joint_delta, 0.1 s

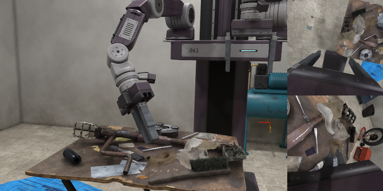R joints 15 82 59 58 41 -26, 608 -186 57, 35 48 -80, 46 66 60, 15. L joints -19 29 110 0 41 19, 401 70 236, 0 0 -100, 0 -100 0, 110. Torso joints 567. Camera 1329 -23 294, -96 -25 -16, -25 97 1

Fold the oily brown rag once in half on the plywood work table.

R492420543399503602540
